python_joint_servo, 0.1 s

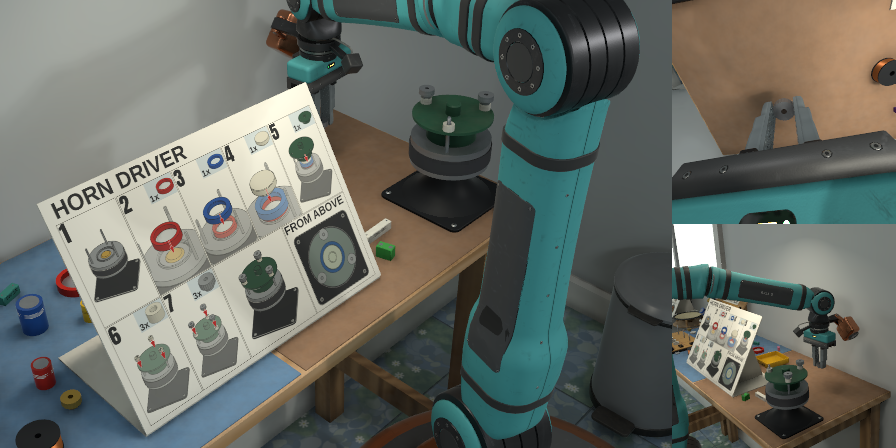R joints 8 -7 114 0 74 -22, 563 -70 97, -2 0 -100, -25 97 0, 23. Base. Camera -501 712 818, 65 -50 -58, -61 -79 0
arm.servo_j([0.137, -0.127, 1.987, -0.005, 1.294, -0.388])
arm.gripper.move(0.023)
base.move(0.000, 0.000, 0.000)

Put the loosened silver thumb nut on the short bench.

arm.servo_j([0.132, -0.085, 2.077, 0.002, 1.151, -0.297])
arm.gripper.move(0.012)
